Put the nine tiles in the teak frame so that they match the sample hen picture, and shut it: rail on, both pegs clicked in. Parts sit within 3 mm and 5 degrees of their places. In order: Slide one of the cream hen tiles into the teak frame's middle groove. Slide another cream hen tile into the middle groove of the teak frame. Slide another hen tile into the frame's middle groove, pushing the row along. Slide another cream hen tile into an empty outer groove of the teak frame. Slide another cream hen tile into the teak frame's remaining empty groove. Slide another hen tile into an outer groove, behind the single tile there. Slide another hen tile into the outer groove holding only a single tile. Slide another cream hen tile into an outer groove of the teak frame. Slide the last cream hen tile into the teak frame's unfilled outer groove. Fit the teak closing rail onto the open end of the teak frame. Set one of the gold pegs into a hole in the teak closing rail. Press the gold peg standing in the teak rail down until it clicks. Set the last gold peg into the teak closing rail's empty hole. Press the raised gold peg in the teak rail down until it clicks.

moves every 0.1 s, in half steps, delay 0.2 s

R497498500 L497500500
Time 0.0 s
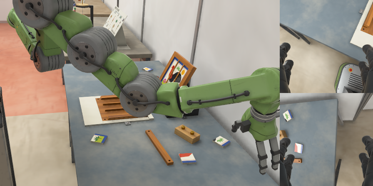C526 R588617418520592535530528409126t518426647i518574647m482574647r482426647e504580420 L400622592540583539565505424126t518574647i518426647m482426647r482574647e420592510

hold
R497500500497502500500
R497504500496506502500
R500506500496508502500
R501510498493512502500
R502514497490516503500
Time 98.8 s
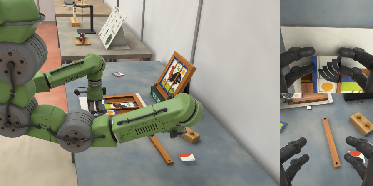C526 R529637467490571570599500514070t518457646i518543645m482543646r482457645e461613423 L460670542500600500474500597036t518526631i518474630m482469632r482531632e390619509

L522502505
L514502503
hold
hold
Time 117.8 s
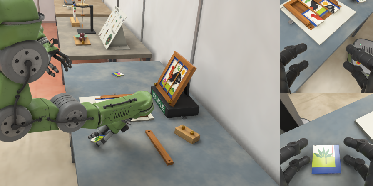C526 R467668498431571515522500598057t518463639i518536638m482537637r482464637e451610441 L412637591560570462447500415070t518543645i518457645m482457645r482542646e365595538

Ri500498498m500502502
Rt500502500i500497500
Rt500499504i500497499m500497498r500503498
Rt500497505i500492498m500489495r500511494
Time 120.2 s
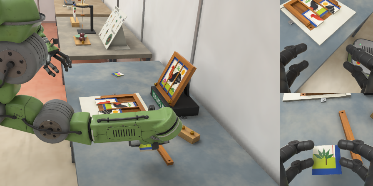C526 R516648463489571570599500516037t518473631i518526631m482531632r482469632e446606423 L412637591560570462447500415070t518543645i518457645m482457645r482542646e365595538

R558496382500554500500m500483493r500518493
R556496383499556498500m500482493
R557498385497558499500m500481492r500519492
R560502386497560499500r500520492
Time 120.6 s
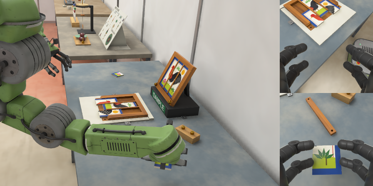C526 R530646438516570569597501477037t518473631i518526631m482531632r482469632e447606417 L412637591560570462447500415070t518543645i518457645m482457645r482542646e365595538

R566506391497558499500m500480491r500521491
R572510397497556499500m500479491
R577514401499554498500m500479490r500522490
R573516410499552498500m500478490r500523490
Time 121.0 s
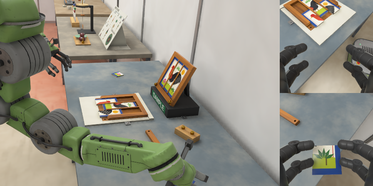C526 R545647414543571556579501439037t518473631i518526631m482531632r482469632e448608413 L412637591560570462447500415070t518543645i518457645m482457645r482542646e365595538

R553518435496546498500m500477489
R533518460496538498500r500524489
R515512483497524499500m500476488r500525488
Rm500475488
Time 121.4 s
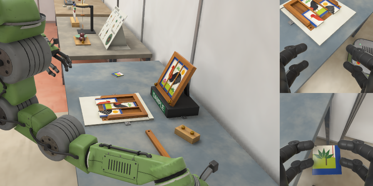C526 R559651397560571538553501415037t518473631i518526631m482531632r482469632e453610409 L413637591560571462447500415070t518543645i518457645m482457645r482542646e365595538

Rm500475487r500526487
Rm500474487r500527487
Rm500473486r500527486
Rr500528486
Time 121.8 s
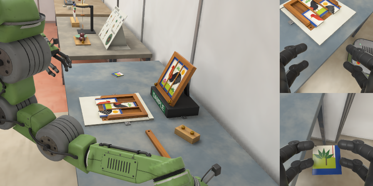C526 R560652395562571533547500412037t518473631i518526631m482531632r482469632e453611410 L412637591560571462447500415070t518543645i518457645m482457645r482542646e365595538

R498498501m500472485r500529485
R497498502m500472484
Rm500471484r500530484
Rm500470483
Rr500531483
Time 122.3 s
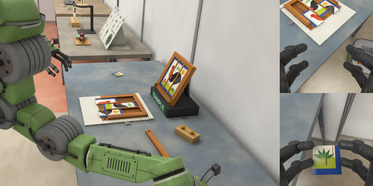C526 R560652396562571533547500412037t518473631i518526631m482531632r482469632e452611410 L412637591560571462447500415070t518543645i518457645m482457645r482542646e365595538

Rm500469483
Rr500532482 B500501500
Rm500468482 B501505499
B502510498
B503516497
L495502503500500500500 B504521497
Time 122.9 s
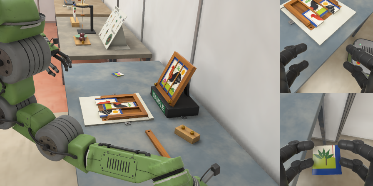C526 R559652396562571533547500412037t518473631i518526631m482531632r482469632e452611411 L412637591560571462446500416070t518543645i518457645m482457645r482542646e365595539

B506527496
R497496502 B507532495
B507536494
B508540493
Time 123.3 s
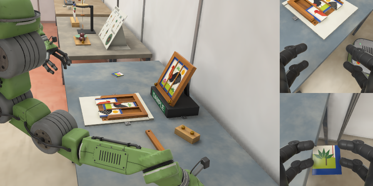C526 R554652403563571532546500411037t518473631i518526631m482531632r482469632e447611417 L408637600559571462446500416070t518543645i518457645m482457645r482542646e361595547

L497498499 B509545493
B510549492
B511553491
B512557491
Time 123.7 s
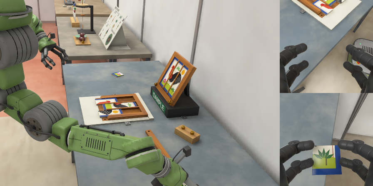C526 R543652415563571531544500410037t518473631i518526631m482531632r482469632e437611431 L402637615558571460444500417070t518543645i518457645m482457645r482542646e354595562

B512560490
B513562490
B514565489
B514567489
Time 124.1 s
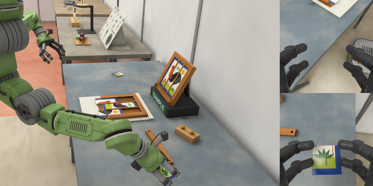C526 R531652430564571529542500409037t518473631i518526631m482531632r482469632e424611451 L395637633557571459442500419070t518543645i518457645m482457645r482542646e345595584

B514569489
B514570489
B515571488
B515571488
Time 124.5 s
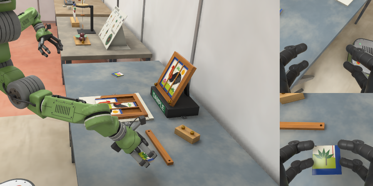C526 R513652453565571527538500408037t518473631i518526631m482531632r482469632e409611474 L385637661556571457439500421070t518543645i518457645m482457645r482542646e334595610

B515571488
B515571488
B514570489
B514569489
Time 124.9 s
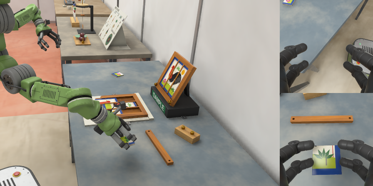C526 R497652476566571525535500406037t518473631i518526631m482531632r482469632e394611500 L377637688554571455436500423070t518543645i518457645m482457645r482542646e324595638

B514568489
B514565489
B513562490
B512560490
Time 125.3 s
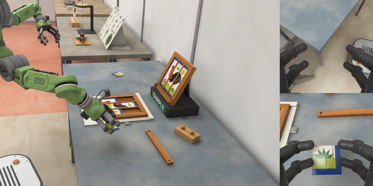C526 R483652498567571522532500405037t518473631i518526631m482531632r482469632e380611526 L369637714553571453433500425070t518543645i518457645m482457645r482542646e315595666

B511557491
B511553491
B510549492
B509545493
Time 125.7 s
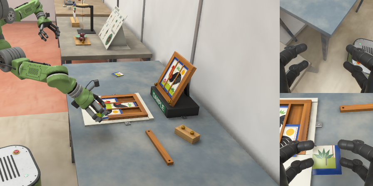C526 R471652517567571520529500404037t518473631i518526631m482531632r482469632e369611549 L363637737551571451431500427070t518543645i518457645m482457645r482542646e308595691

B508541493
B508536494
B507531495
B505526496
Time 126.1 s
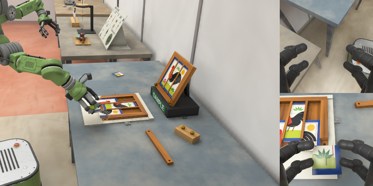C526 R462652531568571519527500404037t518473631i518526631m482531632r482469632e361611566 L360637753550571450430500429070t518543645i518457645m482457645r482542646e303595710

B504521496
B503516497
B502511498
hold
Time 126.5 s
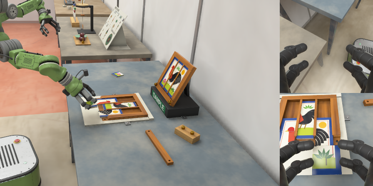C526 R458652540568571518526500403037t518473631i518526631m482531632r482469632e356611577 L358637763550571449429500430070t518543645i518457645m482457645r482542646e301595721

hold
hold
hold
hold
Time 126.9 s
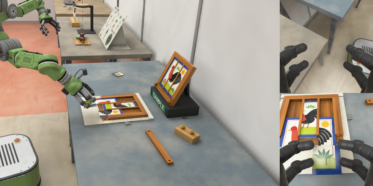C526 R457652541568571518525500403037t518473631i518526631m482531632r482469632e355611579 L358637764549571449429500430070t518543645i518457645m482457645r482542646e300595724

hold
hold
hold
hold
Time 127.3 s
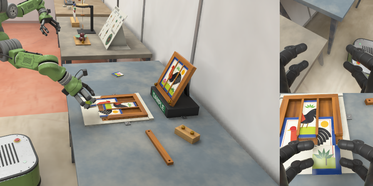C526 R457652541568571518525500403037t518473631i518526631m482531632r482469632e355611579 L358637764549571450429500430070t518543645i518457645m482457645r482542646e300595724

E499500
E485494
E458483
E424469
